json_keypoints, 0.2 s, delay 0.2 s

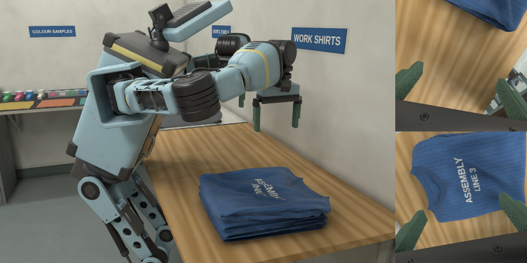R 507 -250 296, 2 1 -100, -93 -37 -2, 110. L 350 -28 299, -1 -1 -100, -83 -55 2, 110. Base. Camera 417 -1240 588, -13 94 -30, 99 14 -1
{"right": {"points": [505.2, -251.3, 416.4, 567.5, -226.3, 297.6, 447.0, -274.3, 295.2]}, "left": {"points": [351.1, -25.9, 418.9, 295.8, -63.6, 300.0, 404.0, 8.4, 297.9]}, "base": [0.0, 0.0, 0.000]}

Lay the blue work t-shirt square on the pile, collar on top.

{"done": true}
